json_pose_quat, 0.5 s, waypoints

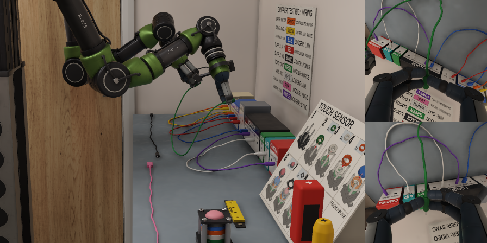R 593 -69 193, 31 13 -94, -2 99 13, 4, tips 0 -11 126, 12 10 129, -12 10 129. L 511 128 215, 56 -19 -81, -16 93 -33, 2, tips 0 10 126, 12 -9 130, -12 -10 130. Base. Camera 293 -1671 527, 9 97 -23, 100 -9 1
{"right": {"position": [0.593, -0.069, 0.193], "rotation": [0.160, 0.001, 0.985, 0.067], "gripper": 0.004, "thumb": [0.000, -0.011, 0.126], "index": [0.012, 0.010, 0.129], "middle": [-0.012, 0.010, 0.129]}, "left": {"position": [0.511, 0.128, 0.215], "rotation": [0.277, -0.126, 0.943, -0.138], "gripper": 0.002, "thumb": [0.000, 0.010, 0.126], "index": [0.012, -0.009, 0.130], "middle": [-0.012, -0.010, 0.130]}, "base": [0.000, 0.000, 0.000]}

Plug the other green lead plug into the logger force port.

{"right": {"position": [0.596, -0.069, 0.110], "rotation": [0.142, -0.009, 0.987, 0.078], "gripper": 0.000, "thumb": [0.000, -0.002, 0.121], "index": [0.012, 0.002, 0.125], "middle": [-0.012, 0.001, 0.125]}, "left": {"position": [0.512, 0.123, 0.132], "rotation": [0.299, -0.126, 0.933, -0.153], "gripper": 0.000, "thumb": [0.000, 0.001, 0.121], "index": [0.012, 0.000, 0.124], "middle": [-0.012, 0.000, 0.125]}}
